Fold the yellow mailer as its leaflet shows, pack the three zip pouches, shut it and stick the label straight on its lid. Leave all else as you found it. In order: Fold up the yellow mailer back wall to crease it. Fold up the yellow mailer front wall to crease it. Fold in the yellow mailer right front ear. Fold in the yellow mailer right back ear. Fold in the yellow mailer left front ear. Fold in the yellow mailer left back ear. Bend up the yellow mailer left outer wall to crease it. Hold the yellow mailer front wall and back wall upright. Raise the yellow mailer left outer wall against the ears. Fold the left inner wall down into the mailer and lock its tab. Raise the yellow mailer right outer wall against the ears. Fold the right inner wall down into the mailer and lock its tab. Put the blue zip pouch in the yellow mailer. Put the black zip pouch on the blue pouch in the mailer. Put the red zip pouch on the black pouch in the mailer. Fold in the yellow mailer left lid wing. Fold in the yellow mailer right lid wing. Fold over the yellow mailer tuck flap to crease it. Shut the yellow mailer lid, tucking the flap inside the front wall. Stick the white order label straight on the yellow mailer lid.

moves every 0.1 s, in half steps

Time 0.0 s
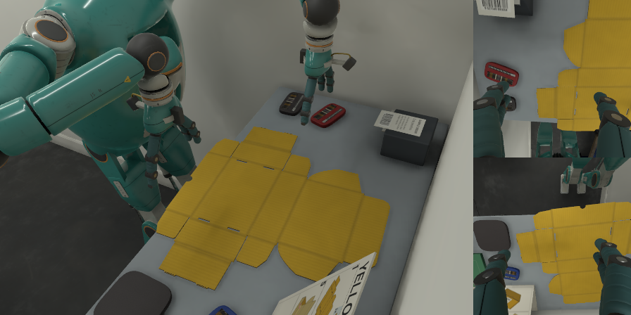C542 R460639409501600500546500589126t500425646i512574647m488574647e396593370 L540647460500600500454500411126t500575645i512426647m488426647e524573531

hold
B499499501
B498496503
B496491505
B493486508
B491482510
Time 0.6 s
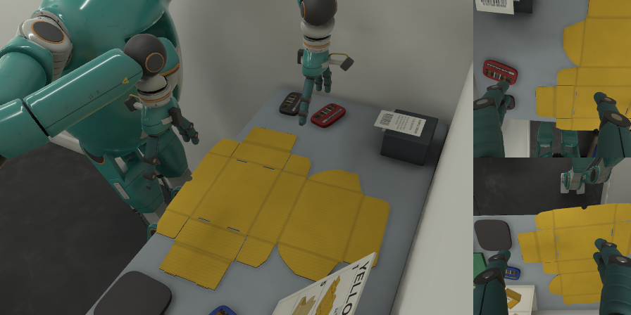C542 R459639408501600500545500589126t500425646i512574647m488574647e395593368 L538647460500600500455500411126t500575645i512426647m488426647e520573531

B489478513
B487475515
B485472517
B484469519
B483466521
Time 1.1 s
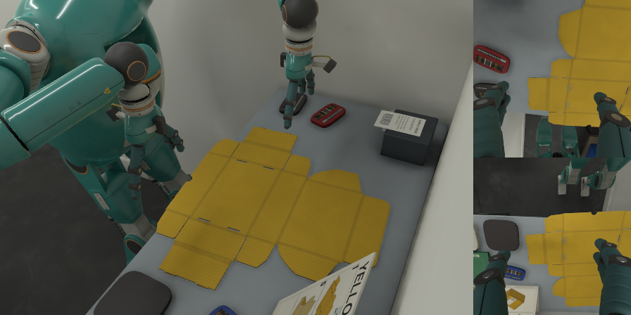C542 R451639401501600500540500592126t500425646i512574647m488574647e391593358 L528647458500600500460500408126t500575645i512426647m488426647e506573528

B483464522
B482462522
B481462522
B481462523
B481462523
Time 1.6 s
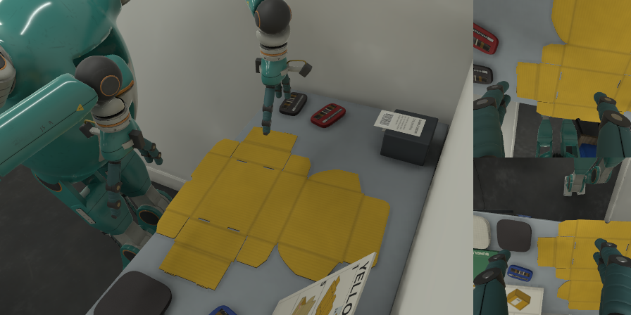C542 R442639391501600500532500595126t500425646i512574647m488574647e386593343 L513647454500600500468500405126t500575645i512426647m488426647e486573522

B481462523
B482463522
B483465521
B484468519
B485471518
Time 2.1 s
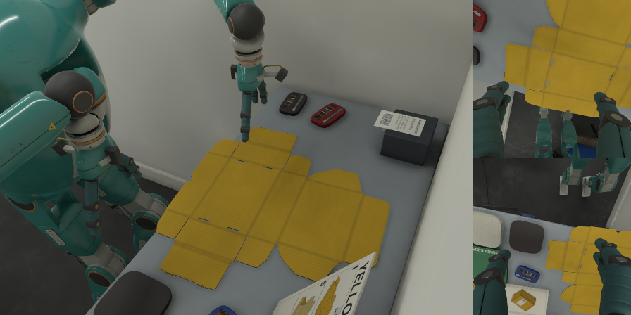C542 R434639381501600500524499597126t500425646i512574647m488574647e382593328 L500646449500600500476500403126t500575645i512426647m488426647e467573515

B487474516
B488477514
B490480511
B492484509
B495489507
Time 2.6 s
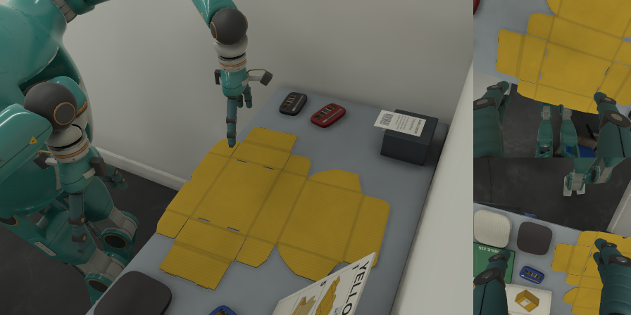C542 R430639374501600500519499598126t500425646i512574647m488574647e380593319 L492646446500600500481500402126t500575645i512426647m488426647e456573510

B497494504
hold
hold
hold
hold
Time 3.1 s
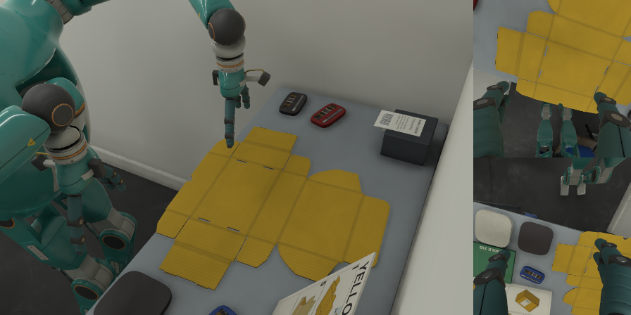C542 R430639373501600500519500598126t500425646i512574647m488574647e380593318 L491647446500600500481500402126t500575645i512426647m488426647e455573509

hold
hold
L498504499497498500500
L496510492494496501500
L491516486490494503500
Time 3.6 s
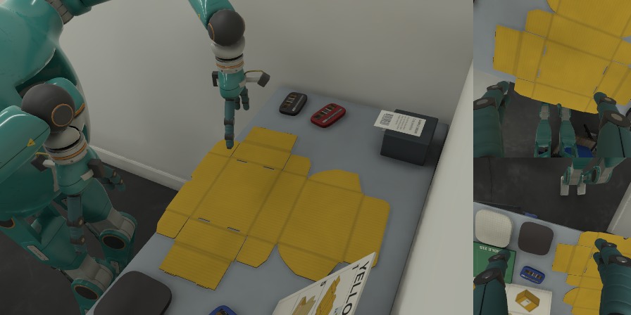C542 R430639373501600500519500598126t500425646i512574647m488574647e380593318 L491648445499600498483498402126t500575645i512426647m488426647e455574509

L484524478485490504500e501506508
L478530472479486505500e501506513
L473534466475482507500e503512517
L465538460473476510500e503518520
L459540458468472514500e503520522
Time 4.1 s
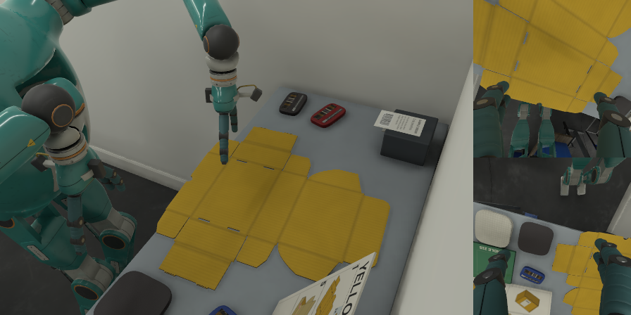C542 R429639373501600500519499598126t500425646i512574647m488574647e380594318 L485655438496598482495482402126t500575645i512426647m488426647e456577513

L453532456465468517500e500518527
L447530457463464523500e502522528
L443526456461460526500e500524530
L443520459460458530500e501526533
L444508461460454535500e499524532
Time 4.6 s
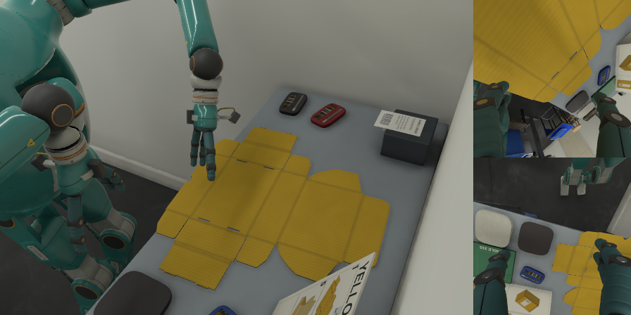C542 R430639373501600500519499598126t500425646i512574647m488574647e380593318 L470663424489583445537452421126t500575645i512426647m488426647e456582520

L445506470462452542500e498528533
L450494473462450542500
L456492483463450544500
L463488490466450547500
L473486500469450546500
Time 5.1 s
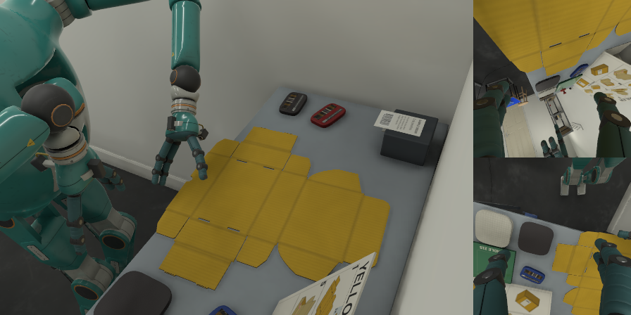C542 R429639373501600500519500598126t500425646i512574647m488574647e380593318 L457662417494556417584458466126t500575645i512426647m488426647e455589528

L478482506470452545500e492524531
L483486513473454544500e493524530
L488486516475458541500e493520527
L493488520478462536500e492520524
L497488520480466530500e492514521
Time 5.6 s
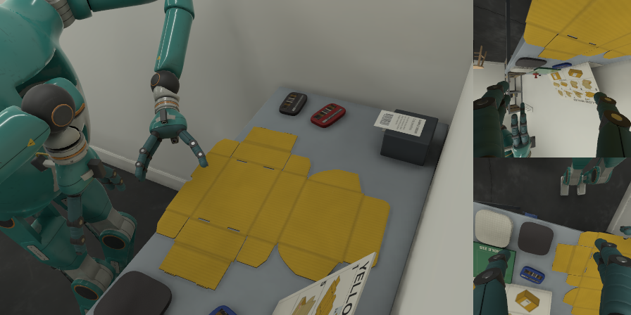C542 R430639373501600500519499598126t500425646i512574647m488574647e380593318 L454657420514536408599493512126t500575645i512426647m488426647e453594536

L499494522483472527500e494514515
L500494520486476522500e495510514
L500498517490482517500e497510510
L500496510493488510500
L499498504496494505500
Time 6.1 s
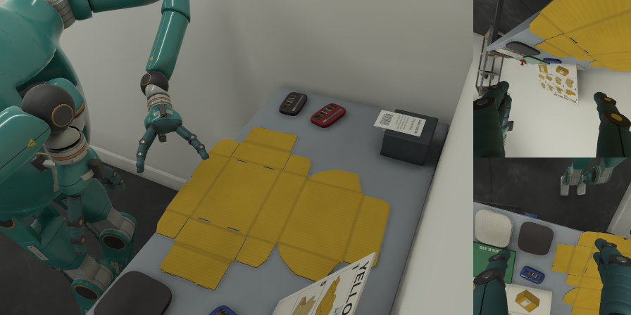C542 R429639373501600500519500598126t500425646i512574647m488574647e380594318 L454656425527529408594514531126t500575645i512426647m488426647e452597539

hold
hold
R514506495502518504500t500502500i500498500m500498500 L498506503495494506500t500497500i500503500m500503500
R526512492504536508500t500505502i500497501m500497501 L495512506489488512500t500495502i500504502m500504502
R533514492505542511500t500503500i500497500m500497500 L495516506487486515500t500497500i500503500m500503500
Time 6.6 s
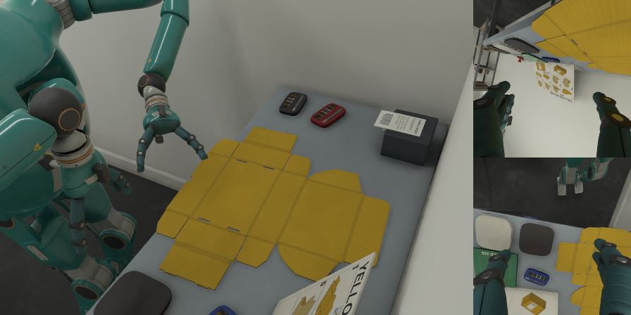C542 R431640372499600501527499596126t500426646i512573647m488573647e381595318 L453656426529527408592518535126t500574646i512428647m488428647e451600540

R535512493504542508500t500505501i500496501m500496501 L495514506485486514500t500496501i500503501m500503501
R535512493504542508500t500513503i500489503m500489503 L494512505486486512500t500487503i500510502m500510502
R535512493504540508500t500503499i500497499m500497499 L492512507488486513500t500497499i500503499m500503499
R536512494504540508500i500498499m500498499 L494514508487486515500
R540512497504540508500t500497498i500501498m500501498 L495514506485486514500t500502497i500500498m500500498
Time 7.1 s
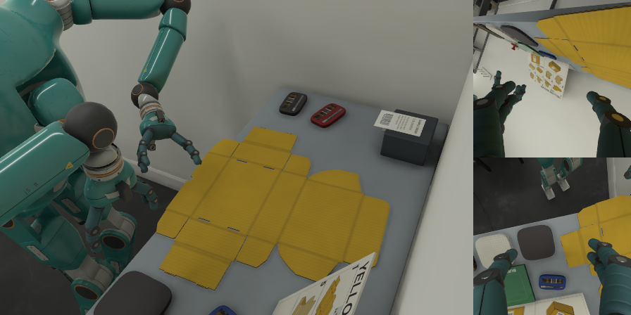C542 R441644371492599509565499576113t500435647i512565648m488565648e387599321 L452660428539520410582536544114t500565647i512435648m488435648e449612543

R541512498504540508500t500501499i500498499m500498499 L495514506486486512500t500499499i500502499m500502499e489536502
R541510498504540508500t500503499i500497499m500497499 L495512506486486512500t500497500i500504500m500504500
R544510497504540508500t500504500i500496500m500496500 L494512508488486513500t500496500i500505500m500505500
R546512499504540508500t500504500i500496500m500496500 L494516508487486515500t500496500i500505500m500505500
R546510499502540507500t500503500i500495500m500495500 L492514507485488514500i500505500m500505500
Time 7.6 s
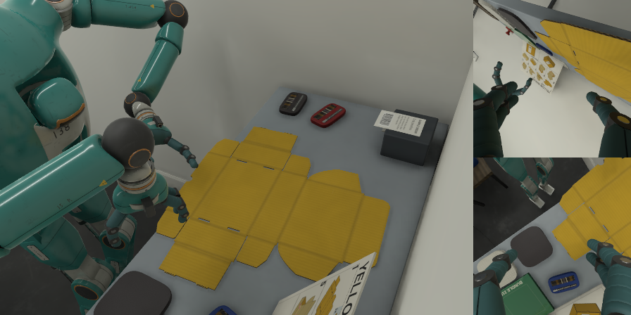C542 R452646370488598516586503550108t500437646i512562647m488562647e395602325 L451663430548515413572550548108t500563646i512439647m488439647e445622544

R548510498502538507500t500507500 L494514505486486512500t500494500i500505500m500505500
R548510498504538508500t500503500i500495500m500495500 L495512506486486512500t500492500i500505500m500505500
R551510498505538506500t500506500i500495500m500495500 L494514508488486513500t500491500i500505500m500505500
R553508499504538505500t500506500i500495500m500495500 L494514508488486513500t500493500i500505500m500505500
R554508497504538505500i500495500m500495500 L494512505486486512500t500493500i500505500m500505500e484530495
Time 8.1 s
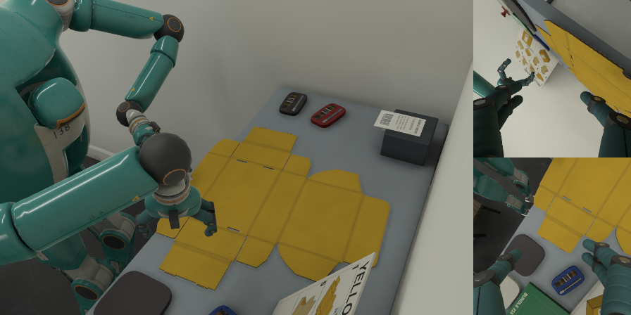C542 R467649370488596525599509513093t500445646i512554647m488554647e403604331 L449667432558510419557566549089t500553646i512446647m488446647e440633544

R552510496504536505500i500495500m500495500 L494514505485488514500i500505500m500505500e485530494
R555510496504536505500t500504500i500495500m500495500 L495514506485488514500t500497500i500505500m500505500
R555512496504536505500t500503500i500495500m500495500 L494516508488486513500t500499500i500505500m500505500
R558506495504536505500t500505500i500495500m500495500 L495512506488486513500t500497500i500505500m500505500
R556510494504534505500t500502500i500495500m500495500 L495512506486486512500t500499500i500505500m500505500
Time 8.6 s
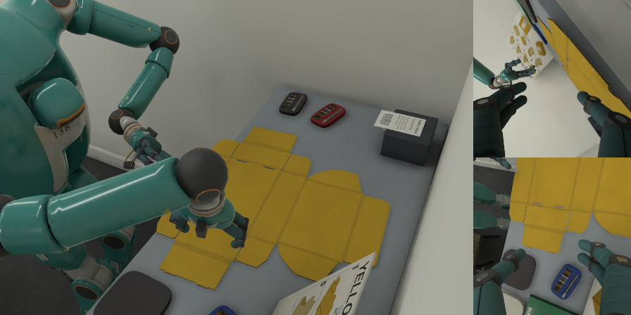C542 R481652369492594532597515480080t500450646i512547647m488547647e412605340 L448670434566508426542578546078t500548646i512453647m488453647e435641543

R554510495502532504500t500502500i500495500m500495500 L495514506486486512500t500494500i500505500m500505500
R535506496502520501500t500502500i500497500m500497500 L494514505488488513500t500493500i500505500m500505500
R513502499500508500500t500503500 L495514506488488513500t500490500i500505500m500505500
Rt500503500 L494514505486486512500t500496500i500505500m500505500
Rt500501500i500497500m500497500 L494514505486486512500t500496500i500505500m500505500
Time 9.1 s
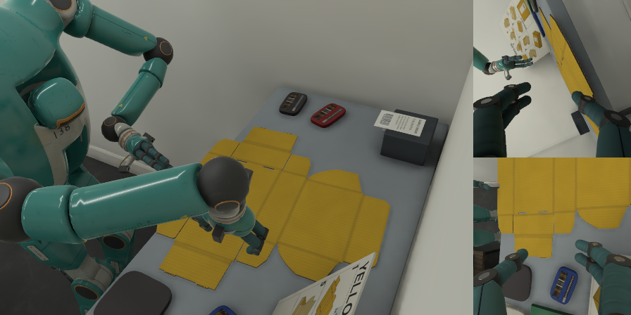C542 R489653368495594535592518465073t500454646i512543647m488543647e417605345 L447674435574508433526588540062t500539646i512460647m488460647e428649542

Rt500507500i500493500m500493500 L496514505486488512500t500495500i500505500m500505500e483522490
Rt500502500i500498500m500498500 L496514505488488513500i500505500m500505500e484518491
Ri500502500m500502500 L496516505489486512500t500495500i500505500m500505500e480522490
L496516505487486511500t500495500i500505500m500505500
L496516505486488512500t500495500i500505500m500505500
